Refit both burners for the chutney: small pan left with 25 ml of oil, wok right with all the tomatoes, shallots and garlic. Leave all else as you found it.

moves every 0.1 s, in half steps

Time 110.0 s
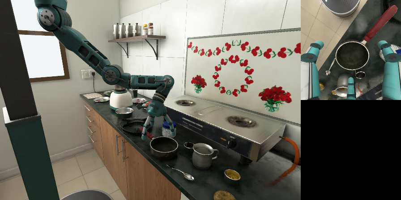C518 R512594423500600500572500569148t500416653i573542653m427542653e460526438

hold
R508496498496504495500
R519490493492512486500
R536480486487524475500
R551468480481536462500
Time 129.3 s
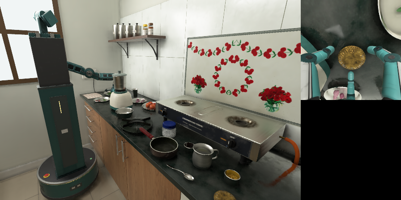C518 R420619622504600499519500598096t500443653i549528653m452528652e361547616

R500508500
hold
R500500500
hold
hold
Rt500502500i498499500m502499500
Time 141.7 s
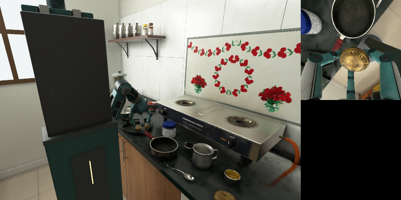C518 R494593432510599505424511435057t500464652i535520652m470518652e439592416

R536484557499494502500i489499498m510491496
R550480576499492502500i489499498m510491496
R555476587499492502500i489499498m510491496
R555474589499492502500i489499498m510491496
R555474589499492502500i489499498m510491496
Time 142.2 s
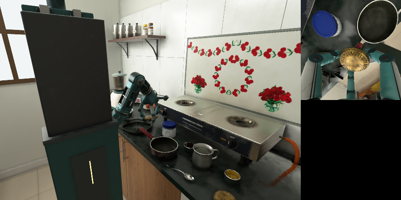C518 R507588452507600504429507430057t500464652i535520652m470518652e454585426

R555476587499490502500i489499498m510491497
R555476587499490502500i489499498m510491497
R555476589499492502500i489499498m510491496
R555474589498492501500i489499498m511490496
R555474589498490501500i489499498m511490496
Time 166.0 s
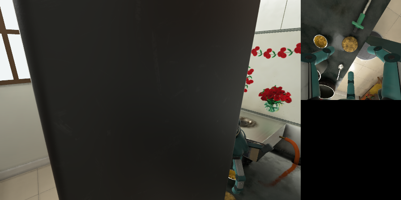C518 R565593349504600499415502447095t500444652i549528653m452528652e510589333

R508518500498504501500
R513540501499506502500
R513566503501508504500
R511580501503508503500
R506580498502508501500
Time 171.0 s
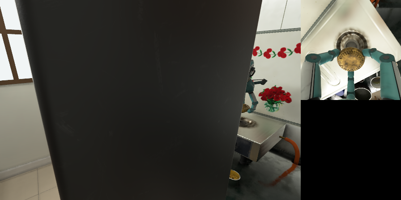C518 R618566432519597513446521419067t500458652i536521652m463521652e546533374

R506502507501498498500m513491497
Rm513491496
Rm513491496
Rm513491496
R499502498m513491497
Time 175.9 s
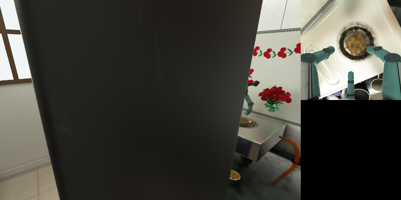C518 R611569436519597515455522413095t500444652i548528652m452528652e544537374

R396504530496476499500
R396504530494476502500
R398508530496476501500
R398512530496476501500
R398516530496476501500
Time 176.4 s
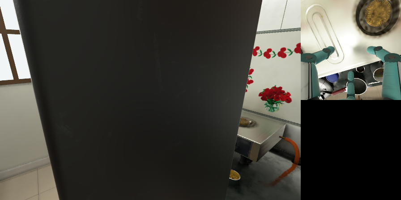C518 R584571444516597516476519405095t500444652i548528652m452528652e532553378

R398516530496476501500
R400520529494476502500
R400522529494476502500
R402524529496476501500
R400526527498476501500
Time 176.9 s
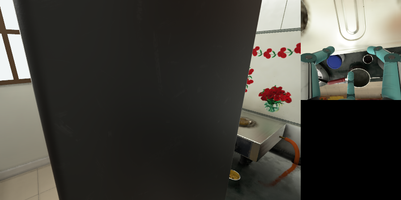C518 R557577452513598515498516401095t500444652i548528652m452528652e519561382

R400528527496476501500
R402526529496476499500
R402526529496476499500
R402528529496476501500
R402526529496476501500
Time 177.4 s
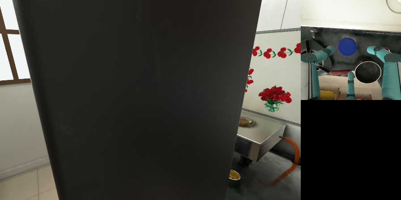C518 R530584459510598514520512403095t500444652i548528652m452528652e506567384

R404526528498476501500
R402526529498476501500
R402526527496476501500
R402526527496476501500
R402526529498476501500
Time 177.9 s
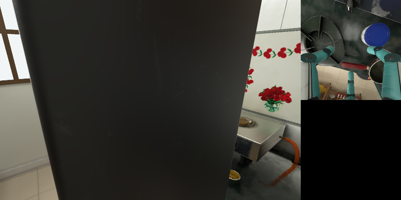C518 R504592467507599513541509409095t500444652i548528652m452528652e494569387

R402526529498476499500
R404526528498476499500
R412522526498480501500
R421520521498482501500
R440514516498486501500
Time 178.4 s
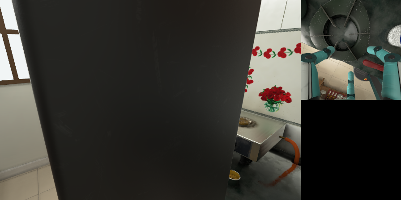C518 R480598474506599511558506419095t500444652i548528652m452528652e483566391

R458510512498490501500
R474506509501494502500
R485504504501496502500
R494502502
R498500501
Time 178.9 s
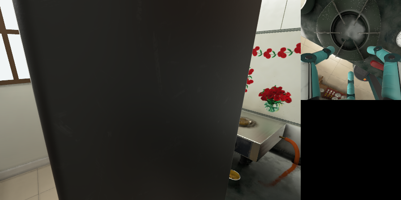C518 R475599475504599511561506421095t500444652i548528652m452528652e481565393

hold
hold
R496520501
R492540502
R492552502500502500500
R493550504
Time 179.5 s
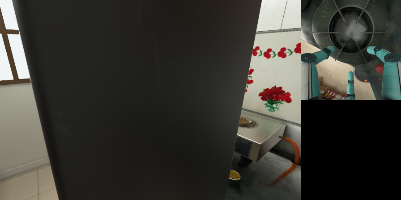C518 R473608476504599511561506421095t500444652i548528652m452528652e480566391

R496544501
R498534501
R500522500
R500512500
hold
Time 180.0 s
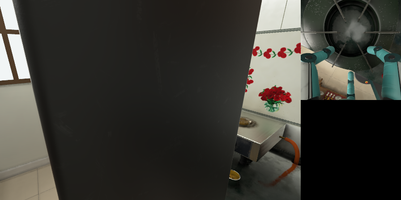C518 R473615476504599511561506421095t500444652i548528652m452528652e480568390

R500502500
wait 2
Rt500503500i497498500m503498500
Rt500508500i492496500m508496500
Rt500512500i489494500m511494500
Rt500512500i489494500m511494500
Rt500511500i490494500m499501500
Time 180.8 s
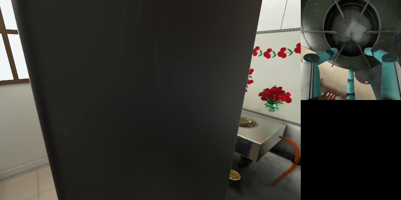C518 R473614476505599511561506421076t500455653i540523652m458524653e480568390

Rt500503499i495497499m506496499
Ri495497499m508496499
Rt500507498i490494498m515492498
Rt500509499i489494499
Rt500510499i488493498m514492498
Rt500510498i486493497m515491497
Rt500511498i485492497m516491497
Rt500512497i484491496m517491496
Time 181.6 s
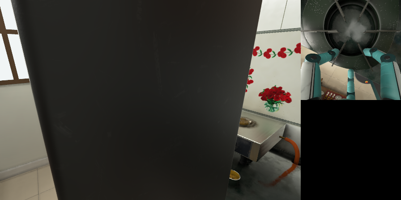C518 R473614476504599511560506421071t500457652i538522652m461522652e480567391

R500500500t500514497i482490496m517491497
R500478500t500515497i481489495m516491497
R500448500501502498500t500516496i480488494m517490496
R501412502504504499500t500516496i479488494m519489495
R500392500502508499500t500517495i478487493m520489494
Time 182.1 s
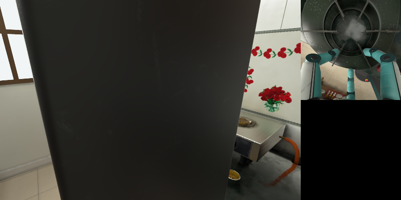C518 R473605476504599510559506420070t500458653i538522652m462522652e479566392

R500384500502512499500t500518495i477486492m521488494
R504386499501516498500t500519495i476485492m522487494
R525396491501520498500t500520494i475485491m523487493
R549408483502522499500t500521494i474484491m525486492
R576434473500522500500i473483490m526486491
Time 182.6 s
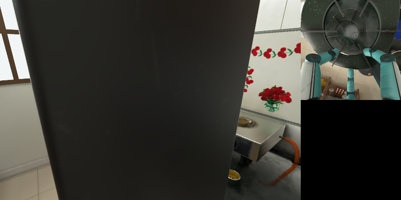C518 R478577474506599510546506411069t500458652i538522652m463522652e481558398

R593456469500520500500t500522493i472483489m527485490
R603478466499518498500t500523493i471482489m528484490
R604490463501518498500t500524492i470481488m529484489
R602496462501518498500t500525492i469481487m530483489
R602498462499516498500i468480487m530483488
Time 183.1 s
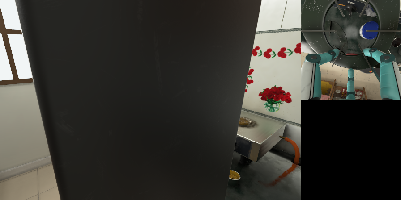C518 R505571465508599509530506405069t500459652i538522652m463522652e494559395

R604496463499516498500i468480487
R604498463501518498500i469480487
R602498464502518499500i469480487
R604498463502516499500i469480487
R604496463501516498500i469480487
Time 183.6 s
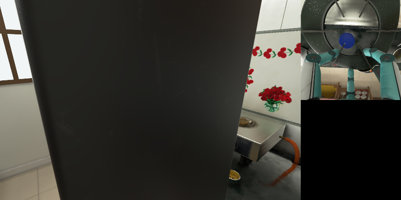C518 R533571455508599507514506401069t500459652i538522652m463522652e509559390

R604496462501516496500i469480487
R602496464501518496500i469480487
R602498464501518498500i469480487
R602498462501516498500i469479487
R604496462501516498500i469479487
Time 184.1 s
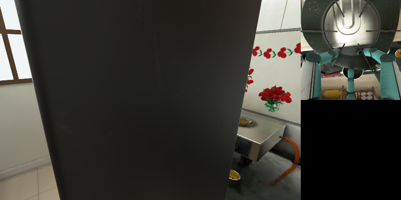C518 R561571445510599506499506400069t500458652i538522652m463522652e523556384

R604496463499518498500i469479487
R604496463501518498500i469479487
R602496464501516498500i469479487m531483488
R600496463501516498500i469479487m531483488
R594496466501516498500i469479487m531483488
